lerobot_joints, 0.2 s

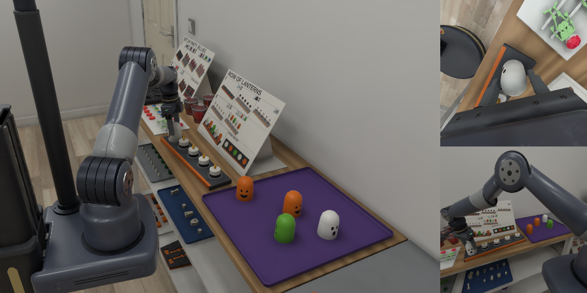R joints -67 61 47 -6 73 97, 324 555 67, 9 -5 -99, 48 88 -1, 61. Torso joints 518. Base. Camera 108 -792 738, 26 84 -48, 96 -28 2
{"j1.pos": -66.6, "j2.pos": 61.5, "j3.pos": 46.7, "j4.pos": -6.2, "j5.pos": 72.6, "j6.pos": 97.0, "grip.pos": 56, "t1.pos": 518.0, "forward.pos": 0.0, "left.pos": 0.0, "turn_left.pos": 0.0}

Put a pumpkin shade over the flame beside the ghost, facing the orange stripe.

{"j1.pos": -66.5, "j2.pos": 59.9, "j3.pos": 46.5, "j4.pos": -6.1, "j5.pos": 74.4, "j6.pos": 96.7, "grip.pos": 56, "t1.pos": 518.1, "forward.pos": 0.1, "left.pos": -0.1, "turn_left.pos": 0.0}
